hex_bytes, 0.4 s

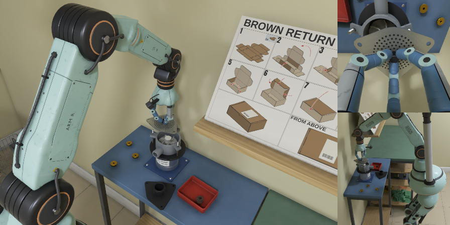R 6 618 792, 0 100 0, -43 0 90, 10, tips 0 -11 147, 11 6 147, -13 7 146. Base. Camera 834, 2 59 80, 100 -4 0

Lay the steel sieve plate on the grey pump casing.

7CB6D88D6800800800FFF800800800800800800800800800800800800
